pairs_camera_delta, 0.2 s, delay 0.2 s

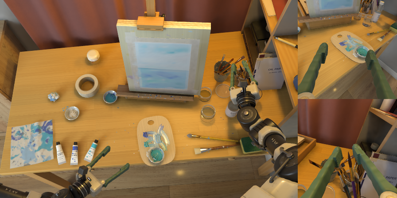R 366 -132 1147, 4 -82 57, 87 -25 -42, 25. L -127 234 1109, 64 -48 60, 75 57 -34, 90. Camera 1967, -7 -43 -90

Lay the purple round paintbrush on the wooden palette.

R: position x=+17 y=+24 z=+22 rotation rx=+0.2 ry=+0.0 rz=+0.0 | L: position x=+0 y=+0 z=+0 rotation rx=-0.1 ry=+0.0 rz=+0.0
